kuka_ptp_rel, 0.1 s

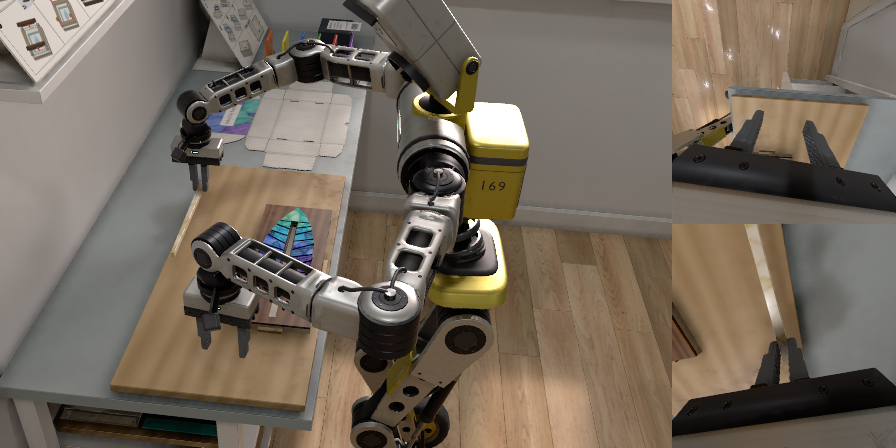R joints 83 31 -97 65 89 -78 126, 556 -218 79, 0 0 -100, 100 -3 0, 12. L joints 87 78 -86 109 -91 91 -71, 387 379 171, 0 0 -100, 98 -20 0, 56. Torso joints 427. Base. Camera 180 1257 1097, 3 -80 -60, -100 -6 3

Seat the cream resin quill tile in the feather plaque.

R: PTP_REL {A1 1.19, A2 0.00, A3 -0.84, A4 2.02, A5 0.64, A6 -0.20, A7 -2.45}
R: GRIP(9.3)
L: PTP_REL {A1 0.24, A2 -0.10, A3 0.15, A4 -0.13, A5 0.18, A6 0.38, A7 -0.02}
SET_torso({t1 -2.4})
